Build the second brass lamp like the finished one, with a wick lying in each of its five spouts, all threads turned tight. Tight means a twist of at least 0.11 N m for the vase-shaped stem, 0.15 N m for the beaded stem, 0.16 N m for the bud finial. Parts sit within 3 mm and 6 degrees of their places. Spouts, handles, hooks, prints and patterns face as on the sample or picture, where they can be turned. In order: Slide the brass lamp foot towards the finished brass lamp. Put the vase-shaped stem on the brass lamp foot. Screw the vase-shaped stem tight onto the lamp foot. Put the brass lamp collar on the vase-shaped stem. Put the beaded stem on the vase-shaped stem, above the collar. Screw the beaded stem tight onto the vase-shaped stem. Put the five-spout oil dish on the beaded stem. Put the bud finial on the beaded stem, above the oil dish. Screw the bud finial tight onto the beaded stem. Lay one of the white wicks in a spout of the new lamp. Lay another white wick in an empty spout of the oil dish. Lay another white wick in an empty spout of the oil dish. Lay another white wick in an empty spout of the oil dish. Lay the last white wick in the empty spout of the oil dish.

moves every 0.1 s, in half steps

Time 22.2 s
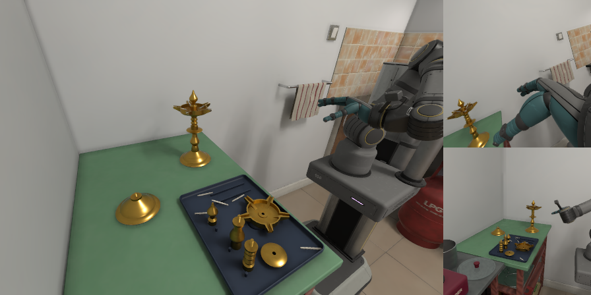C529 R578542393409532527521479595080t513490603i518589604m503590605e659507414

R497500501
R497496501
R497484501e500484500
R497466501e500466500
R497448501e502450501
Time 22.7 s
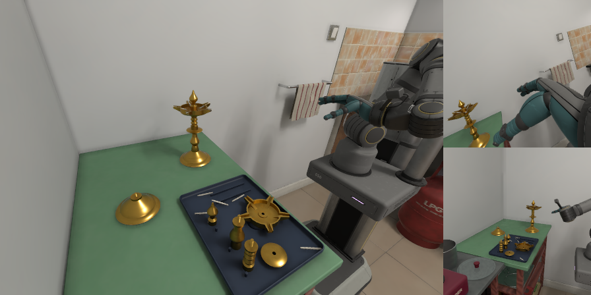C529 R578540393409532527521479595080t513490603i518589604m503590605e659506414

R497436501e503448502
R497438501e505448503
R499442502e502448501
R499448502e500446500
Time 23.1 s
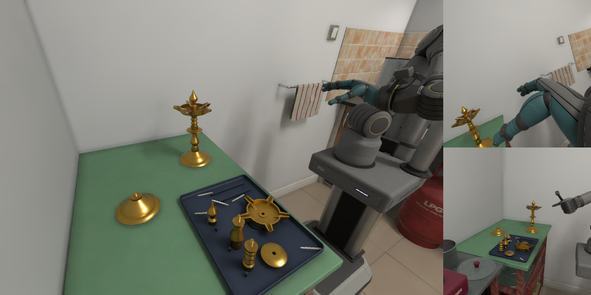C529 R578529393409532527521479595080t513490603i518589604m503590605e659497415

R497448501e500446500
R497446501e500448500
R497448501e500448500
R497452501e498446499
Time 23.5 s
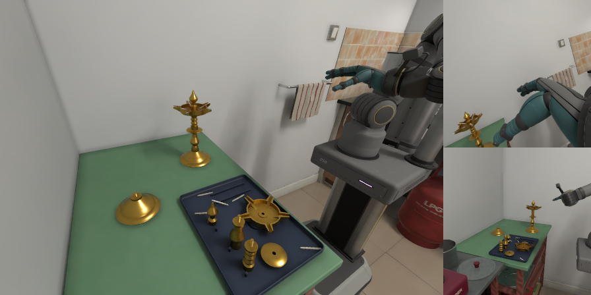C529 R578520393409532527521479595080t513490603i518589604m503590605e659488415

R497464501e495448497
Re495464497
hold
hold
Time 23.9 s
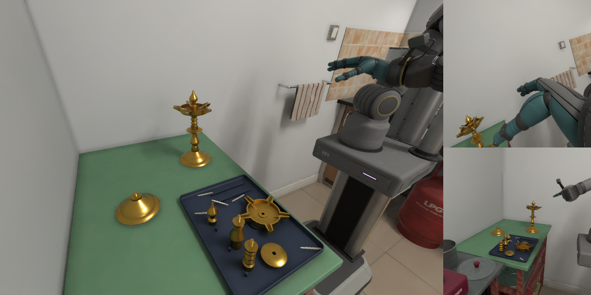C529 R578516393409532527521479595080t513490603i518589604m503590605e659481414

R497498501
hold
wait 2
R492496502499500502500
R479488506498498506500
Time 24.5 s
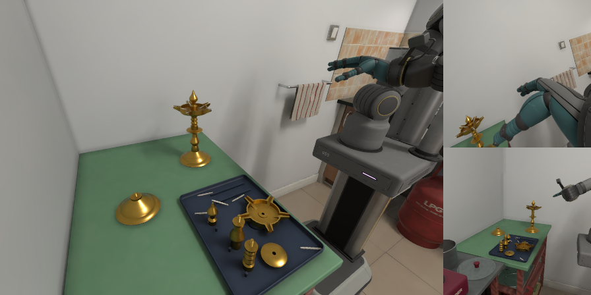C529 R578516393409532527521479595080t513490603i518589604m503590605e659481414

R458478508496496514500
R435464514493492524500
R413448521490490532500
R397430532492486540500
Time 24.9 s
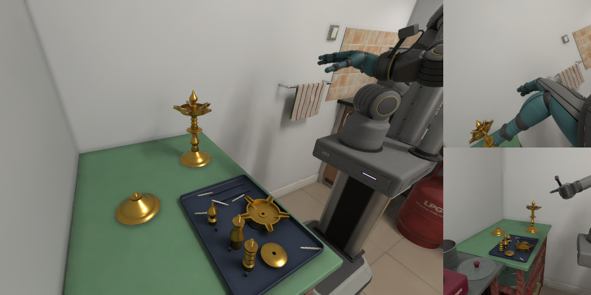C529 R569510395405522523520485597080t513490603i518589604m503590605e658481413

R385414546494482544500e501504481
R379400561499478548500e501504477
R378390577504476548500e501504474
R386384595510476543500e493502474
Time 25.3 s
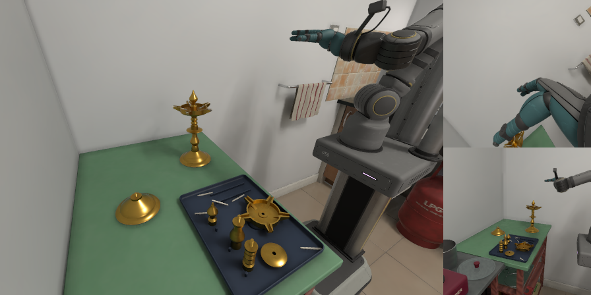C529 R549494403401497512513491599080t513490603i518589604m503590605e657481410

R397388611515474534500e492504473
R415398631522476522500e493504471
R436418650526480505500e491504470
R460444668528486487500e490504469
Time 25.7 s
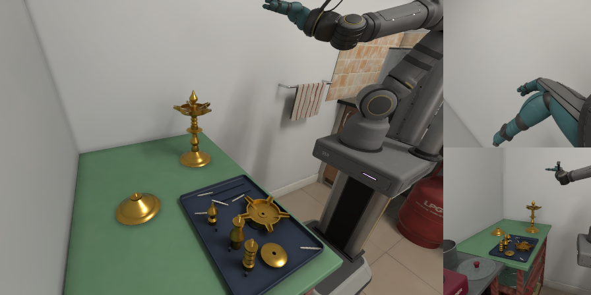C529 R533475423402481497501482598080t513490603i518589604m503590605e655481405

R485478685529494464500e486504471
R508512686535504437500e483502474
R526542669548510410500e483500482
R539564639564508386500
